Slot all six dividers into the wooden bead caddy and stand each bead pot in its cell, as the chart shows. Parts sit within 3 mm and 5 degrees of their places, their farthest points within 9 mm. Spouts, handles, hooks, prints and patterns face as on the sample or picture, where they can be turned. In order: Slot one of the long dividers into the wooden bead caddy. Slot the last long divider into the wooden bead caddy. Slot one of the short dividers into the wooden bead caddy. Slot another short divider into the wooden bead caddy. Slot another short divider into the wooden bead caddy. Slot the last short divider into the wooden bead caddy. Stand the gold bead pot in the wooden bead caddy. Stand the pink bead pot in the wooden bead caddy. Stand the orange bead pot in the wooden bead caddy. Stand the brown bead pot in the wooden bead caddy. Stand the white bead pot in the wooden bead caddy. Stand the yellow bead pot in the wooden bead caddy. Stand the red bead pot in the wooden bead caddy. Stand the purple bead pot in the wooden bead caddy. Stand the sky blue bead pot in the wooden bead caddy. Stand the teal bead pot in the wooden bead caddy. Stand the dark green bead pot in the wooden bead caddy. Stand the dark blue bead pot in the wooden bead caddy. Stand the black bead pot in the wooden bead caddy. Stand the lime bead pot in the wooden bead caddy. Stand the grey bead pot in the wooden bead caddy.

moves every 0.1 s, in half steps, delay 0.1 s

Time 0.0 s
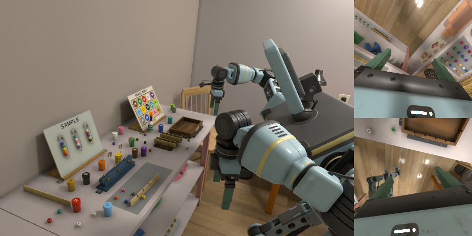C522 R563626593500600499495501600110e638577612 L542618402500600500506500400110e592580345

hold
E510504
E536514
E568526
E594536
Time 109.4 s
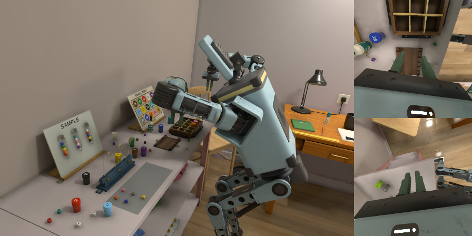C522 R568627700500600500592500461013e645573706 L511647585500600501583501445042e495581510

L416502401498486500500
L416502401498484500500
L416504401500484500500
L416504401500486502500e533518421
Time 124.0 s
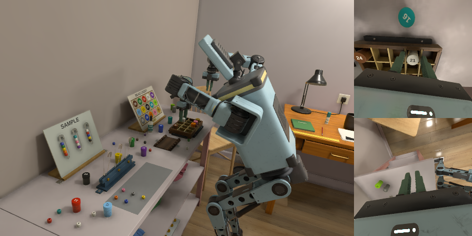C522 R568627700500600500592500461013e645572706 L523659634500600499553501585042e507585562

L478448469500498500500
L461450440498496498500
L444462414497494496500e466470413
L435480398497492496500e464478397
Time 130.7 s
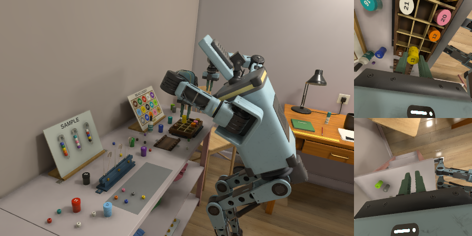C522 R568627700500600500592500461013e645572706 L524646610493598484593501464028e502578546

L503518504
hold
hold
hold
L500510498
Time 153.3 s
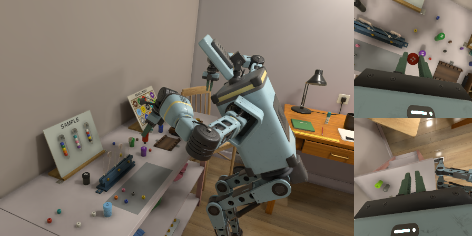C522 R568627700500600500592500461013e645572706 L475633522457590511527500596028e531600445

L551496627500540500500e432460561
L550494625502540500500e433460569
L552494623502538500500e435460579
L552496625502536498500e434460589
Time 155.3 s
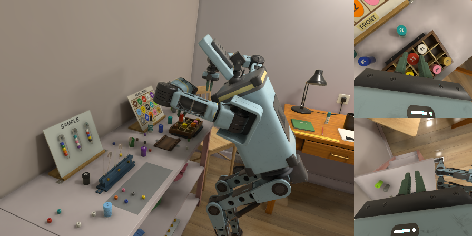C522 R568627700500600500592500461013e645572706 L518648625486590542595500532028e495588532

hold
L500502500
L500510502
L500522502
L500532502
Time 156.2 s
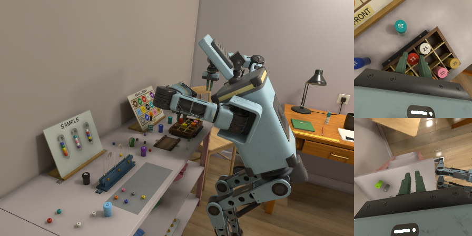C522 R568627700500600500592500461013e645572706 L518656626486590542595500532028e494593534

L500510500500500500514
L500504500
hold
hold
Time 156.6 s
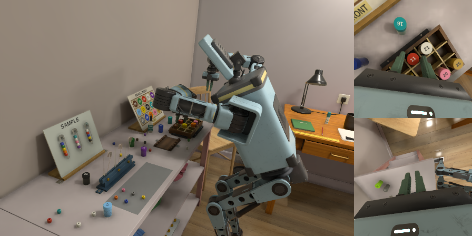C522 R568627700500600500592500461013e645572706 L518659626486590542595500532042e494594534

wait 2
L498480500
L495462495500498500500
L482450469494494499500e501462469
L467450437487490496500e498458441
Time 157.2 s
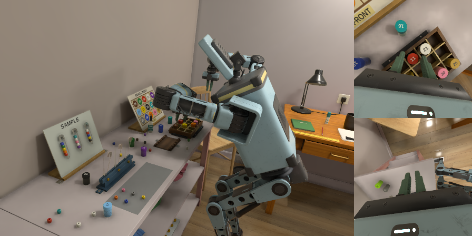C522 R568627700500600500592500461013e645572706 L518655625486590542594500533042e494592533

L451460409484486493500e498466421
L444480390482482491500
L440496381478480490500
L440502379476478490500
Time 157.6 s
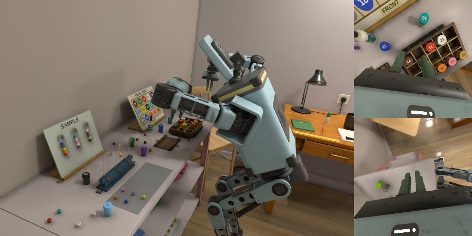C522 R568627700500600500592500461013e645573706 L510647611486594533592500540042e493586517

L442504378476478488500e511500411
L442506380477478486500e515500414
L442506380477476484500
L442504380477476484500
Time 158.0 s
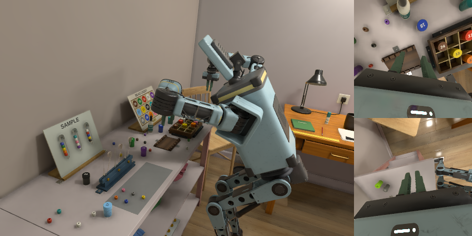C522 R568627700500600500592500461013e645573706 L498647585491598515584500554042e495586498

L440504381477478486500
L441504383479478485500e523512435
L443506384483480485500e524508443
L446508388485482486500
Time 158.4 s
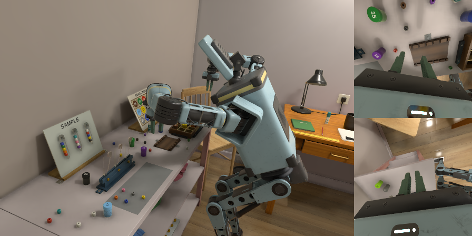C522 R568627700500600500592500461013e645573706 L484648556503600497572500569042e500589482

L454510402488486488500
L464514423490490492500
L475516450
L485516470
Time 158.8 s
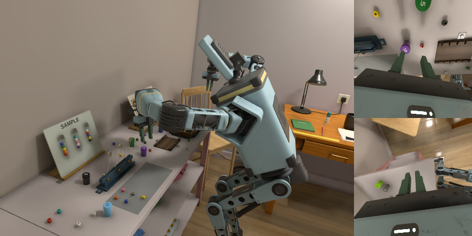C522 R568627700500600500592500461013e645573706 L474650535513599490564499577042e504592473

L492510487498500500500
hold
hold
hold
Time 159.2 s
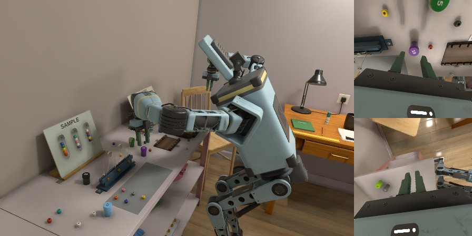C522 R568627700500600500592500461013e645573706 L472652531513598489564500577042e505593472

L500520500500502500500
L500540500
L500544500500502500500
L500532500
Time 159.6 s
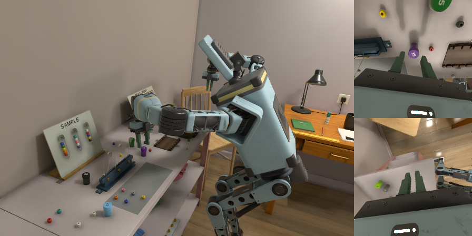C522 R568627700500600500592500461013e645573706 L472656531513598488564500576042e505595472

L500518500e498502502
Le500492502
hold
L500500500500500500483
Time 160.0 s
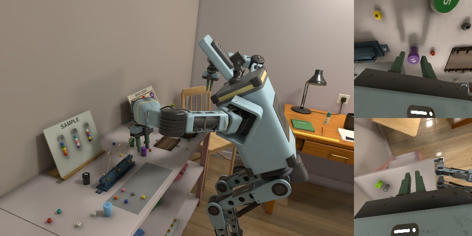C522 R568627700500600500592500461013e645573706 L472661531513598489565500576042e504595472

hold
hold
hold
hold
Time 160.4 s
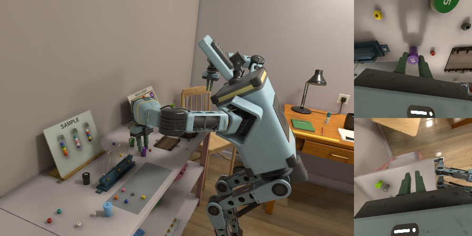C522 R568627700500600500592500461013e645573706 L472661531513598489565500576029e504595472

hold
L500482500500500500504
L501462504500498500500
L508438521500490500500
L516428542500484500500
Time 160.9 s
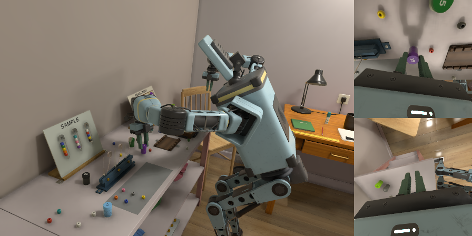C522 R568627700500600500592500461013e645573706 L472657531513598489564500577028e504594472

L525436573500478500500
L533452598500472500500
L538470613500468500500e471470576
L541484617500466500500e472474584
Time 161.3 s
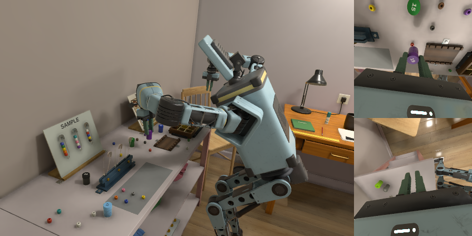C522 R568627700500600500592500461013e645573706 L478643549515599491549500587028e501588480

L541494617500464500500e477476587
L541498617500462500500
L541496617500462500500
L541496617502460500500
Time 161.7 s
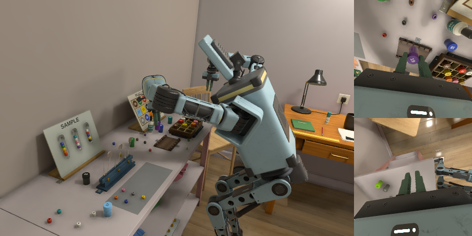C522 R568627700500600500592500461013e645573706 L487642574516599495524501597028e496583499

L541496617502460500500
L541498617500460500500e503486599
L541498617500460500500e510486602
L541496617500460502500e516492601
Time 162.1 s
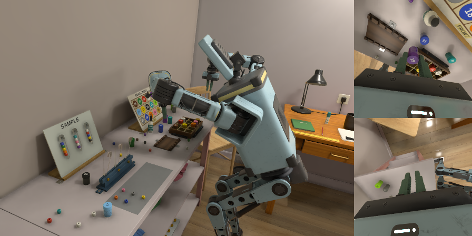C522 R568627700500600500592500461013e645572706 L495641596518598499499501600028e495581520

L543496616502462500500e521496598
L547496616502464500500e530494598
L554494610500466502500
L565494602500466502500
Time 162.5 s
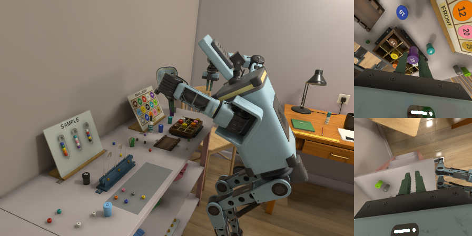C522 R568627700500600500592500461013e645572706 L504640621517598504471501596028e500579542

L578494586502470500500
L583502569502474500500
L569524547500480500500
L546544529500486500500
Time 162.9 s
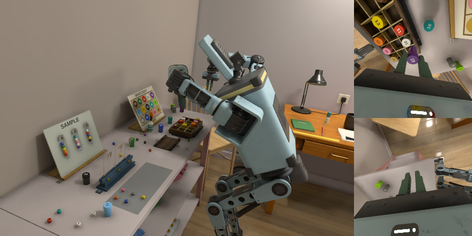C522 R568627700500600500592500461013e645572706 L522640641515599508448501586028e508578559

L522546512
L507534503
L502516500
hold
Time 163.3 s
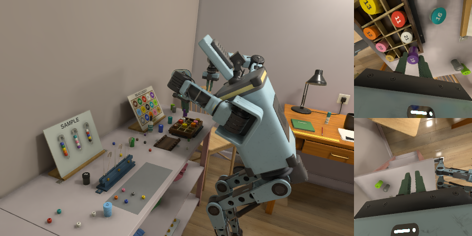C522 R568627700500600500592500461013e645572706 L526649644515599509445501583028e510581563

L500500500
hold
L500502500
L502512500
L504522499
L504532499
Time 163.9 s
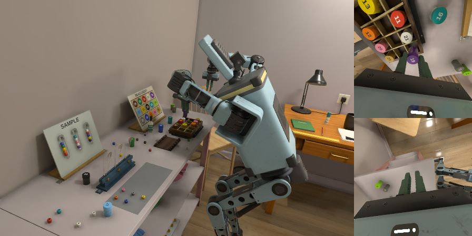C522 R568627700500600500592500461013e645572706 L526649644515599509445501583028e510582564

L502538500
L500534500500502500500
L500524498
L498514500
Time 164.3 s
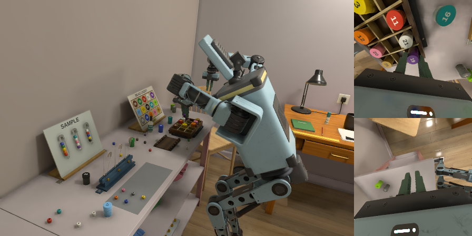C522 R568627700500600500592500461013e645573706 L527657644515599509445501584028e509585565

L498508500500500500514
L500504500
hold
hold
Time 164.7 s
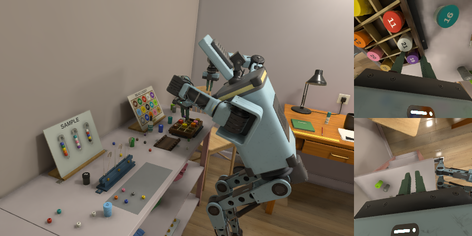C522 R568627700500600500592500461013e645572706 L527659644515599509446501584042e509587565

hold
hold
L500480500
L497460494
L488448466
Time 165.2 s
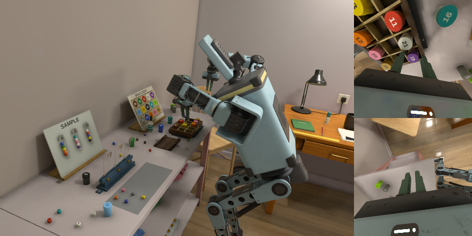C522 R568627700500600500592500461013e645573706 L527656644515598509446501584042e509586565

L478450433498498500500
L467462402498498502500
L461480385e463462393
L458492377
